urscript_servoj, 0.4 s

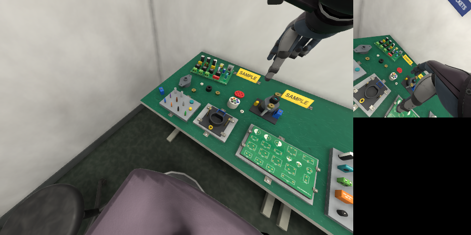R joints 150 26 -118 113 103 -67 79, 442 -30 1089, 0 0 -100, 100 0 0, 77, tips 13 -6 104, 20 81 105, 5 85 105, -9 33 55, -18 32 51. Torso joints 547. Base. Camera 110 34 1255, 47 28 -84, 51 -86 0
servoj([2.6107, 0.4535, -2.0571, 1.9657, 1.8024, -1.1667, 1.3777])
rq_move(12)
set_thumb([0.013, -0.006, 0.104])
set_index([0.020, 0.081, 0.105])
set_middle([0.005, 0.085, 0.105])
set_ring([-0.009, 0.033, 0.055])
set_little([-0.018, 0.032, 0.051])
set_torso([0.547])
set_base([0.000, 0.000, 0.0000])

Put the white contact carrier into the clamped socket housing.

servoj([2.4459, 0.3770, -2.1710, 1.9077, 1.6187, -1.0414, 1.4838])
rq_move(108)
set_thumb([0.013, 0.009, 0.105])
set_index([0.019, 0.075, 0.106])
set_middle([0.005, 0.076, 0.105])
set_little([-0.018, 0.032, 0.049])
